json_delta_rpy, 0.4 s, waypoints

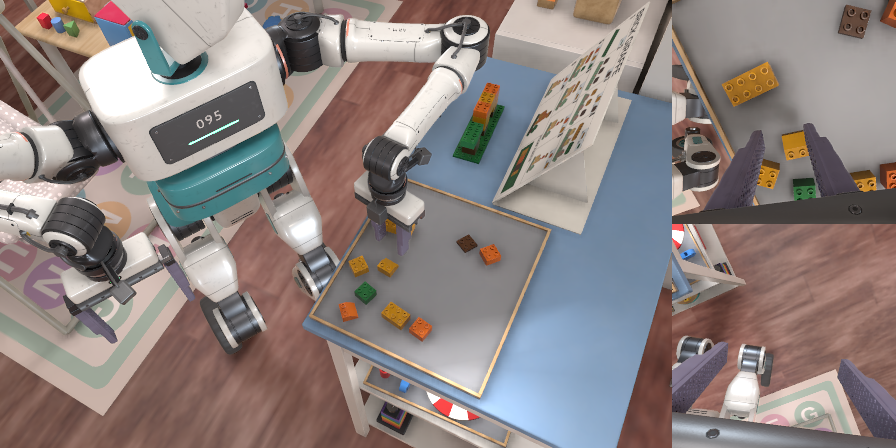R 369 -241 990, 0 0 -100, 0 -100 0, 128. L 389 216 828, 0 1 -100, 95 31 0, 46. Camera 932 -99 1829, -53 20 -82, 50 86 -11

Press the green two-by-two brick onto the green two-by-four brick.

{"right": {"position": {"x": 0.1, "y": 0.1, "z": 0.2}, "rotation": {"roll": 0.1, "pitch": 0.0, "yaw": 0.0}}, "left": {"position": {"x": 46.3, "y": -95.3, "z": -12.4}, "rotation": {"roll": -0.4, "pitch": -0.2, "yaw": -3.9}}}
